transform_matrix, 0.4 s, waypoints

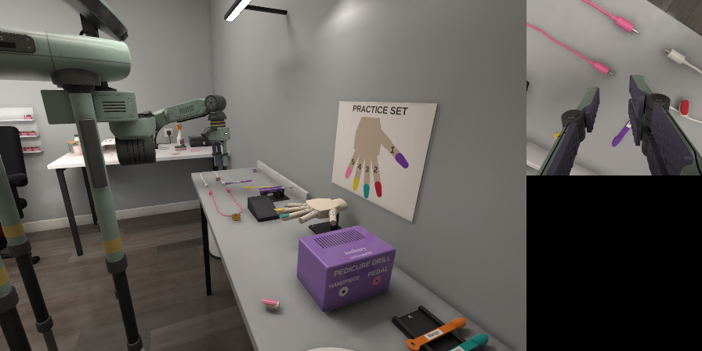R 560 46 132, 2 -10 -99, -23 97 -10, 30. Base. Camera 77 -890 397, 58 76 -30, 80 -60 1
matrix: -0.972 -0.233 0.022 0.560 -0.234 0.967 -0.099 0.046 0.002 -0.102 -0.995 0.132; gripper: 0.030
base: 0.000 0.000 0.000

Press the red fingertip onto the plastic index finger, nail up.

matrix: -0.927 -0.373 0.040 0.580 -0.375 0.921 -0.104 0.151 0.002 -0.111 -0.994 0.106
